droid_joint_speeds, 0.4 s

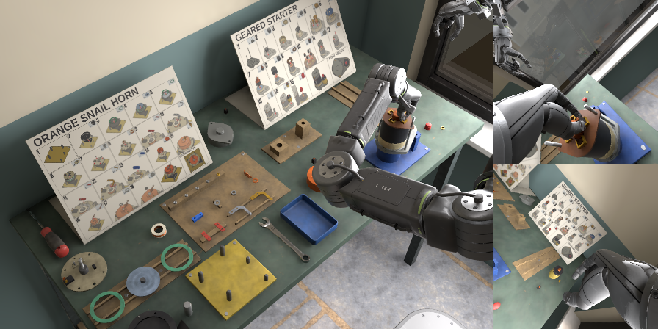R joints 120 77 -116 99 93 -55 7, 533 -391 272, 0 0 -100, 97 26 0, 15, tips 13 20 104, 13 58 106, 5 36 62, -8 34 56, -18 33 50. L joints 67 9 -70 90 78 -66 -19, 450 -141 177, 2 -6 -100, 3 100 -6, 0, tips 13 -30 104, 14 -48 105, 5 -38 52, -9 -36 47, -18 -35 43. Torso joints 762. Base. Camera -83 862 1164, 51 -43 -74, -66 -76 -1

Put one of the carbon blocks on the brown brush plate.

[0.00, 0.00, 0.00, 0.01, -0.01, 0.00, 0.01, 0.81, 0.000, 0.000, 0.000, 0.000, 0.000, 0.000, 0.000, 0.000, 0.000, 0.000, 0.000, 0.000, 0.000, 0.000, 0.000, -0.06, 0.04, 0.07, 0.01, 0.07, 0.05, 0.06, 1.00, 0.000, 0.000, 0.000, 0.000, 0.000, 0.000, 0.000, 0.000, 0.000, 0.000, 0.000, 0.000, 0.000, 0.000, 0.000, 0.000, 0.000, 0.000, 0.000]
